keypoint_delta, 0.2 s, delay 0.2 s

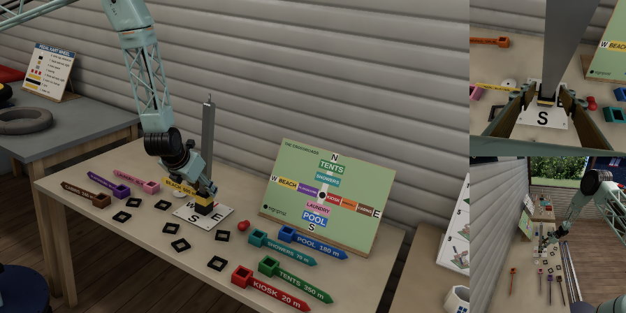R -55 726 1200, 35 76 54, 84 0 -54, 65. Camera 839, 4 44 90, 100 -8 0

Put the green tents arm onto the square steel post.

R496492493497500502504500497
